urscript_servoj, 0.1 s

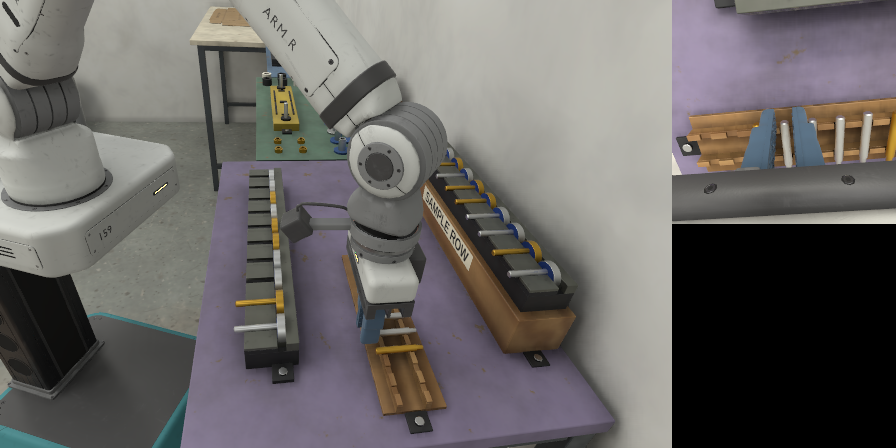R joints 15 40 90 0 51 -38, 631 -158 34, -1 0 -100, -39 92 1, 14. Torso joints 433. Camera 653 -493 404, -17 81 -57, 97 25 7
servoj([0.2697, 0.6968, 1.5698, 0.0025, 0.8816, -0.6687])
rq_move(223)
set_torso([0.433])

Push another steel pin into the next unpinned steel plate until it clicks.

servoj([0.2689, 0.7104, 1.5687, 0.0022, 0.8688, -0.6672])
